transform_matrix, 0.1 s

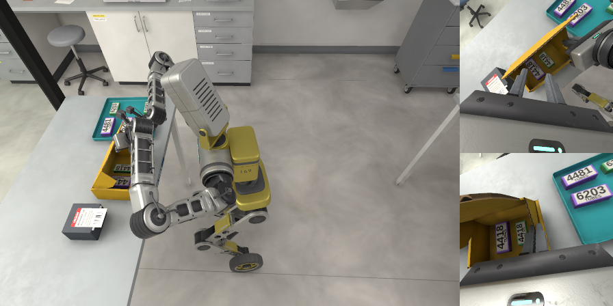R 403 -134 137, 71 -14 -69, -23 -97 -4, 2. L 377 16 252, 53 -34 -77, -81 -46 -36, 36. Base. Camera 63 729 1049, -7 -62 -78, -99 13 -2
right matrix: 0.669 -0.229 0.707 0.403 -0.186 -0.973 -0.139 -0.134 0.720 -0.039 -0.693 0.137; gripper: 0.002
left matrix: 0.236 -0.813 0.533 0.377 -0.819 -0.461 -0.341 0.016 0.523 -0.356 -0.775 0.252; gripper: 0.036
base: 0.000 0.000 0.000

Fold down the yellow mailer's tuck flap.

right matrix: 0.672 -0.231 0.703 0.403 -0.191 -0.972 -0.137 -0.135 0.715 -0.043 -0.698 0.136; gripper: 0.000
left matrix: 0.020 -0.859 0.512 0.377 -0.871 -0.266 -0.414 -0.007 0.491 -0.437 -0.753 0.263
